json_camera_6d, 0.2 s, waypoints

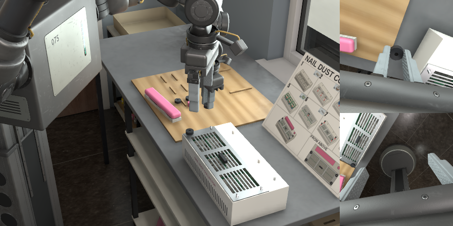R 71 -46 1092, 1 84 54, -31 52 -80, 110. L 128 -34 1630, 1 84 54, 48 47 -74, 23. Base. Camera 988, -1 -84 -54
{"right": {"position": [0.071, -0.046, 1.092], "rotation": [0.950, 0.158, -0.269, -0.312, 0.517, -0.797], "gripper": 0.110}, "left": {"position": [0.128, -0.034, 1.630], "rotation": [0.876, -0.269, 0.400, 0.482, 0.471, -0.739], "gripper": 0.023}, "base": [0.000, 0.000, 0.000]}

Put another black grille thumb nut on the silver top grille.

{"right": {"position": [0.071, -0.046, 1.091], "rotation": [0.950, 0.158, -0.269, -0.312, 0.518, -0.796], "gripper": 0.110}, "left": {"position": [0.129, -0.022, 1.606], "rotation": [0.779, -0.344, 0.523, 0.626, 0.410, -0.663], "gripper": 0.000}, "base": [0.000, 0.000, 0.000]}
